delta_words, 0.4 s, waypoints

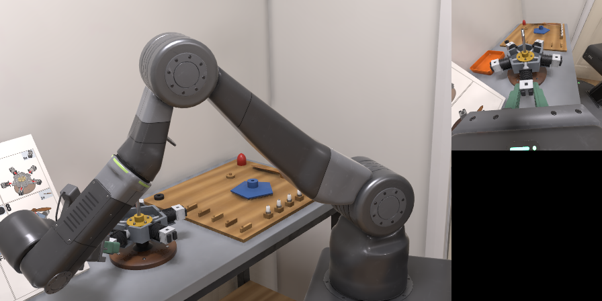R -262 528 988, 37 50 78, 91 0 -42, 25. Base. Camera 1424, -2 33 94, 100 6 0

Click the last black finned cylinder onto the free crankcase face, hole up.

R right 6 down 3 away 14 tipaway 0 close 25 B500500500
